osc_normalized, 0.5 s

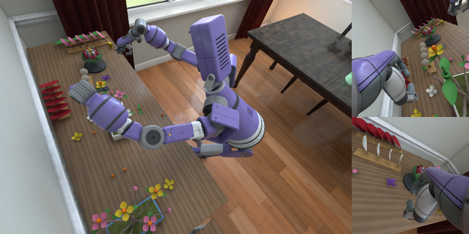R 712 -234 158, 5 1 -100, 97 26 5, 9, tips 17 30 106, 17 65 108, 6 43 74, -10 40 66. L 706 227 240, 10 -8 -99, -78 61 -12, 9, tips 17 -30 106, 18 -65 108, 6 -44 74, -10 -40 66. Base. Camera 262 672 923, 3 -56 -83, -97 -20 11

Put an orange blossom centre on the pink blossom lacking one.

[0.000, 0.000, 0.000, 0.000, 0.000, 0.000, 0.81, 0.000, 0.000, 0.000, 0.000, 0.000, 0.000, 0.000, 0.000, 0.000, 0.000, 0.000, 0.000, 0.074, 0.311, -0.637, -0.071, -0.066, -0.237, 0.80, 0.000, 0.000, 0.000, 0.000, 0.000, 0.000, 0.000, 0.000, 0.000, 0.000, 0.000, 0.000, 0.000, 0.000, 0.000]
